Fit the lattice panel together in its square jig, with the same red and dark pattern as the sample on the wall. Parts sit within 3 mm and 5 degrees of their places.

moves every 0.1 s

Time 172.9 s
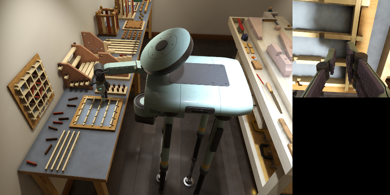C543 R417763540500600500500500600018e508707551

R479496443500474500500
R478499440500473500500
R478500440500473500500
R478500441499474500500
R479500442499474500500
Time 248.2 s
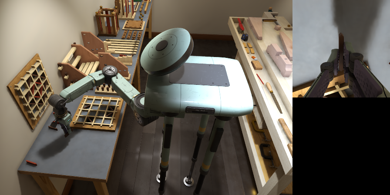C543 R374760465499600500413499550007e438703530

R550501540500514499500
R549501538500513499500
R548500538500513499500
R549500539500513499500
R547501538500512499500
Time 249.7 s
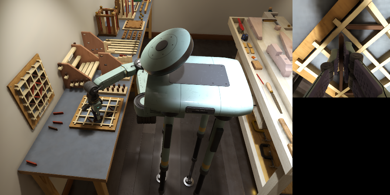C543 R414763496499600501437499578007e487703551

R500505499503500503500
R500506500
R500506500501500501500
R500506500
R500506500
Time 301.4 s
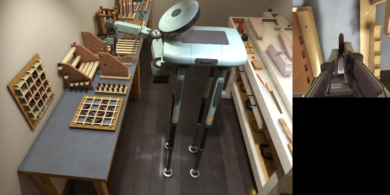C543 R425733655499600500520500598007e512693638

R495444473500493499500
R494449464500490499500
R492459454500487499500
R491468446500486500500e485491493
R489484440499485500500e483500497
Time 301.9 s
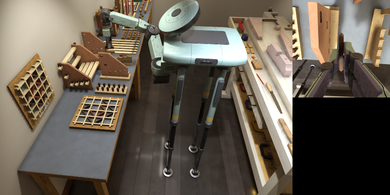C543 R422709634500600501502499600007e506682632

R489499439499485500500
R489512439499485499500
R489521440499486500500
R489529442499487500500
R489533443499488500500
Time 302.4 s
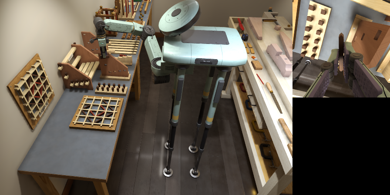C543 R416715604500600501476499597007e497684631

R490536446499489500500
R490538448499490500500
R490540448499489500500
R490540448499489500500
R490540449500490501500
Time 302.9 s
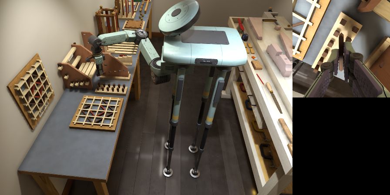C543 R411734576501600500458500591007e483690628

R490539450500490501500
R490539448499489501500
R490538450499489500500
R491537453499490500500
R492534459500492501500
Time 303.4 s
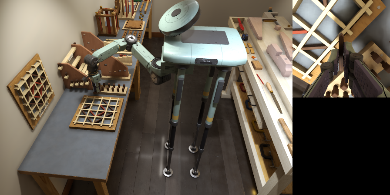C543 R406754551501600500442500581007e464697619

R494527472500495501500
R497519484500497501500
R498510495499499500500
hold
R500500500
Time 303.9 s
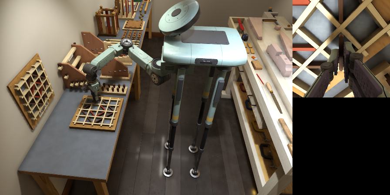C543 R404763543500600500438500578007e458701615

hold
R500500500
R500502501
R500505501499500500500
R501506500499500499500
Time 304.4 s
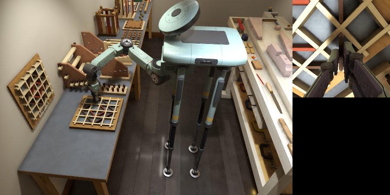C543 R404764543500600499438501578007e459701615

R501506500499500499500
R500506500
R500506500
R500506500
R500506500
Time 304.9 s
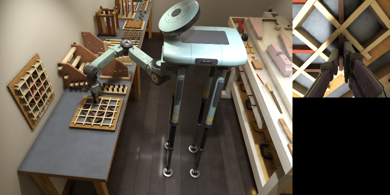C543 R404767543501600499438502578007e458703616

R500504500
hold
hold
R500500500500500500510
hold
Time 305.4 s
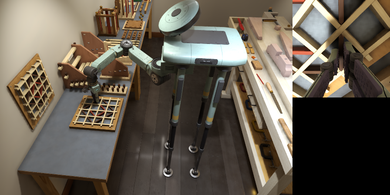C543 R404768543501600498438502578009e458704616

hold
hold
R499499502
R502488507500502500500
R506473514500505500500
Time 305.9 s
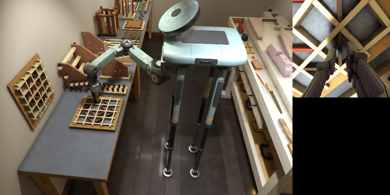C543 R405766543501600498439502579017e459703616

R513463527500510500500
R518460541501515500500e536483524
R522461549501518500500e544483526
R523461551500519499500
R523461552500519499500
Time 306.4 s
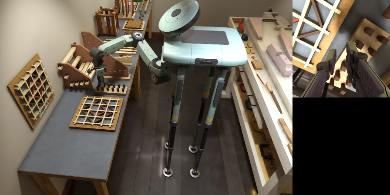C543 R414747563500600499460501592017e478694627

R522462551501518499500
R523462551501518499500
R523462550501519499500
R523462552501519500500
R522465553501518500500
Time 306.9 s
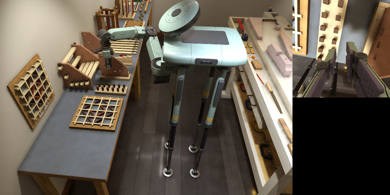C543 R427725592499600499495501600017e502686633

R521470556500517499500
R519475558500516499500
R517483561501515500500
R515491563501513500500
R513502565501510499500
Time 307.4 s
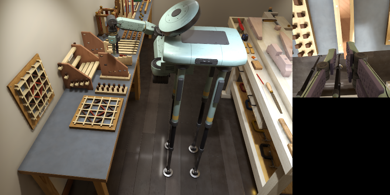C543 R436715623500600499522501598017e520684635

R510510565501508499500
R506519563501506500500
R504526563501504500500
R501533560
R499536557e496516506
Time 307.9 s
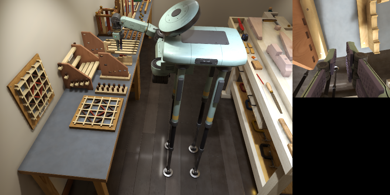C543 R439725652500600499529501596017e524692638

R498538557501500500500e494509503
R498537556e491510503
R498538558
R498538558
R498539558
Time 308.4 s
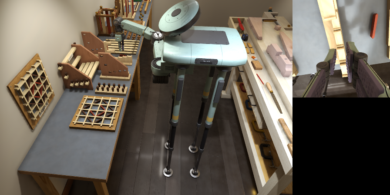C543 R439744682500600499530501595017e517700640

R498537555
R497538552
R497536545
R498531531
R498524516
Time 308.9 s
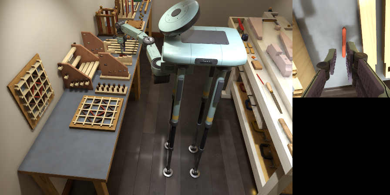C543 R439763706500600499530501595017e500710640

R498514506
R498506501
hold
hold
R499509500
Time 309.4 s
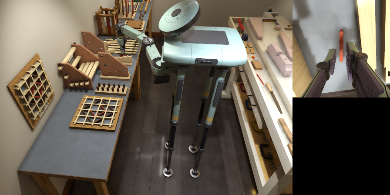C543 R439765706500600500529500596017e499712640

R498517500
R499520500
R499514500
R500508500
hold
